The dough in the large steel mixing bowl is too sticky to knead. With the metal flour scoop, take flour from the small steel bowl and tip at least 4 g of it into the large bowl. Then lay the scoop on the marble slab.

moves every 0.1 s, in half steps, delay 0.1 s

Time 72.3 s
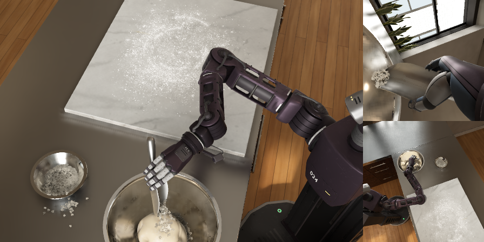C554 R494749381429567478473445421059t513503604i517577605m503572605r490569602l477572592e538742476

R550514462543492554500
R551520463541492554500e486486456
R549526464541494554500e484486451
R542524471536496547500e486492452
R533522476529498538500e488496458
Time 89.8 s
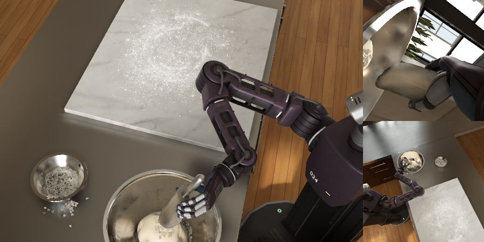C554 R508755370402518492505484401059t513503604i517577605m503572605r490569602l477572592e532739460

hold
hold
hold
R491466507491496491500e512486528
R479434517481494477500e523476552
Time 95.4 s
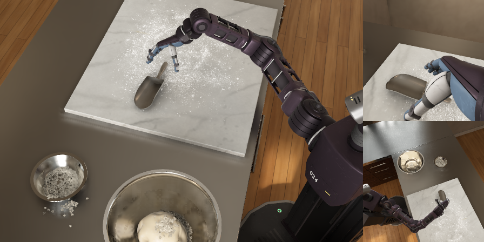C554 R495770504484585450410508542081t513486602i518592603m503593603r489593600l476591584e581766514

R524466505e516482504
hold
hold
hold
hold
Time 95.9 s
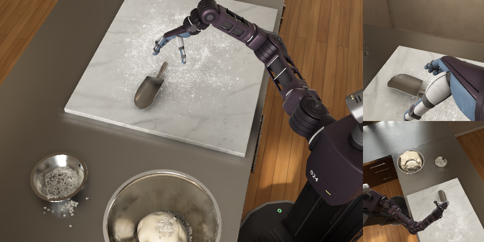C554 R499764506485585450410508542081t513486602i518592603m503593603r489593600l476591584e584762515

hold
hold
R499500496
hold
hold
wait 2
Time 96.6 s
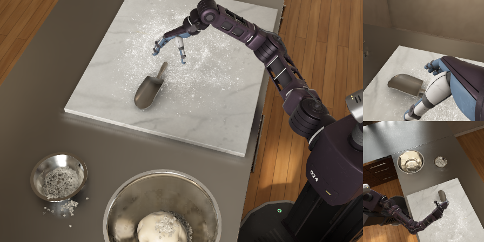C554 R499765506485585450410508542081t513486602i518592603m503593603r489593600l476591584e584762515

hold
hold
hold
hold
hold
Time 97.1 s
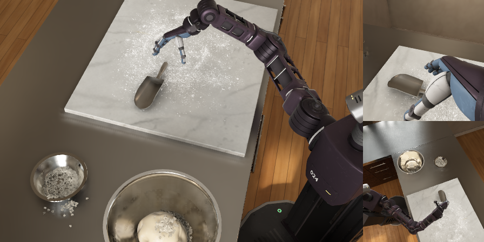C554 R499765506485585450410508542081t513486602i518592603m503593603r489593600l476591584e584762515

done
